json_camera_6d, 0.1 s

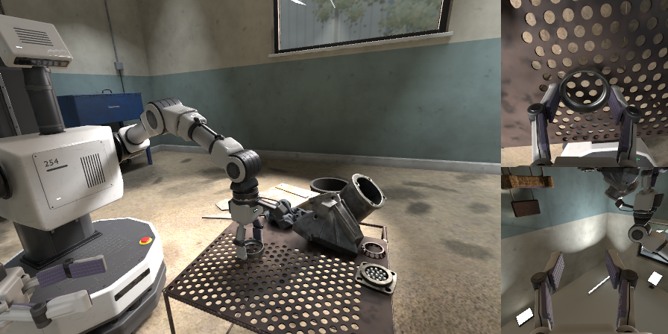R -222 157 330, 96 -14 25, -28 -27 92, 58. L -1 207 631, 8 96 28, -56 27 -79, 63. Camera 814, -6 -95 -30
{"right": {"position": [-0.222, 0.157, 0.330], "rotation": [0.058, 0.952, 0.300, -0.277, -0.273, 0.921], "gripper": 0.058}, "left": {"position": [-0.001, 0.207, 0.631], "rotation": [0.828, 0.093, -0.553, -0.556, 0.270, -0.786], "gripper": 0.063}}

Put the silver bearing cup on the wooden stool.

{"right": {"position": [-0.223, 0.156, 0.330], "rotation": [0.059, 0.952, 0.299, -0.277, -0.272, 0.921], "gripper": 0.058}, "left": {"position": [-0.007, 0.153, 0.646], "rotation": [0.828, 0.092, -0.553, -0.556, 0.270, -0.786], "gripper": 0.053}}
